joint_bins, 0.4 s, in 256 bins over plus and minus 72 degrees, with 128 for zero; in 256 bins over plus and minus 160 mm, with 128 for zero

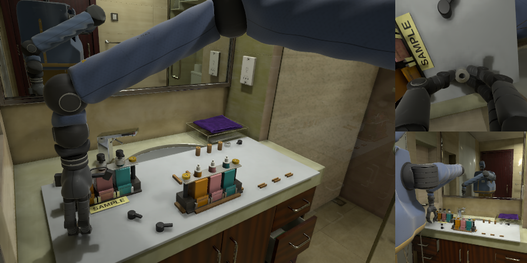R joints 99 8 -120 87 -61 10 19, 789 72 847, 0 0 -100, -87 49 0, 21, tips 0 -22 176, 15 21 178, -15 21 177. Torso joints 732. Base. Camera 192 242 1348, 67 -65 -37, -68 -73 6

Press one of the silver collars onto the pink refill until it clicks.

135 139 130 141 125 129 128 9 128 130 127 128 127 127 128 128 128 128 128 128 128
